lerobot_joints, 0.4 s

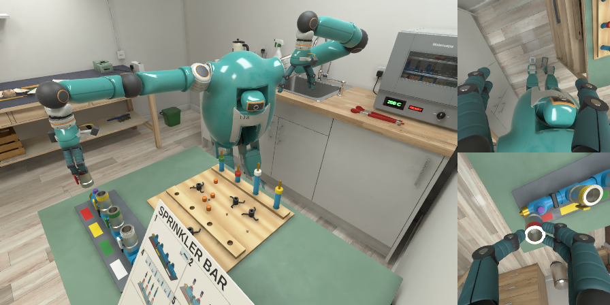R joints 63 88 -34 38 82 -102 -37, 393 -721 174, 0 1 -100, 100 5 0, 22, tips 0 -20 145, 12 19 146, -12 19 146. L joints 122 61 -63 114 -55 101 -3, 325 97 330, 0 0 -100, 0 -100 0, 126, tips 0 75 145, 12 -74 147, -12 -74 147. Torso joints 468. Base. Camera 1146 -512 635, -79 31 -53, 35 94 2
{"right_j1.pos": 63.0, "right_j2.pos": 88.3, "right_j3.pos": -33.8, "right_j4.pos": 38.1, "right_j5.pos": 82.5, "right_j6.pos": -102.1, "right_j7.pos": -36.8, "right_grip.pos": 17, "right_thumb_x.pos": 0.0, "right_thumb_y.pos": -19.8, "right_thumb_z.pos": 144.7, "right_index_x.pos": 11.5, "right_index_y.pos": 19.0, "right_index_z.pos": 146.0, "right_middle_x.pos": -11.5, "right_middle_y.pos": 19.4, "right_middle_z.pos": 146.5, "left_j1.pos": 121.8, "left_j2.pos": 60.6, "left_j3.pos": -63.3, "left_j4.pos": 114.2, "left_j5.pos": -55.2, "left_j6.pos": 101.4, "left_j7.pos": -2.9, "left_grip.pos": 100, "left_thumb_x.pos": 0.0, "left_thumb_y.pos": 75.1, "left_thumb_z.pos": 145.4, "left_index_x.pos": 11.5, "left_index_y.pos": -74.0, "left_index_z.pos": 146.6, "left_middle_x.pos": -11.5, "left_middle_y.pos": -74.0, "left_middle_z.pos": 146.6, "t1.pos": 467.6, "forward.pos": 0.0, "left.pos": 0.0, "turn_left.pos": 0.0}

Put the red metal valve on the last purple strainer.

{"right_j1.pos": 59.9, "right_j2.pos": 89.3, "right_j3.pos": -32.7, "right_j4.pos": 43.5, "right_j5.pos": 83.9, "right_j6.pos": -100.7, "right_j7.pos": -32.8, "right_grip.pos": 6, "right_thumb_x.pos": 0.0, "right_thumb_y.pos": -5.9, "right_thumb_z.pos": 139.6, "right_index_x.pos": 11.5, "right_index_y.pos": 8.4, "right_index_z.pos": 142.8, "right_middle_x.pos": -11.5, "right_middle_y.pos": 6.7, "right_middle_z.pos": 142.4, "left_j1.pos": 121.8, "left_j2.pos": 60.7, "left_j3.pos": -63.3, "left_j4.pos": 114.3, "left_j5.pos": -55.2, "left_j6.pos": 101.4, "left_j7.pos": -2.9, "left_grip.pos": 100, "left_thumb_x.pos": 0.0, "left_thumb_y.pos": 75.1, "left_thumb_z.pos": 145.4, "left_index_x.pos": 11.5, "left_index_y.pos": -74.0, "left_index_z.pos": 146.6, "left_middle_x.pos": -11.5, "left_middle_y.pos": -74.0, "left_middle_z.pos": 146.6, "t1.pos": 467.6, "forward.pos": 0.2, "left.pos": 0.1, "turn_left.pos": 0.0}
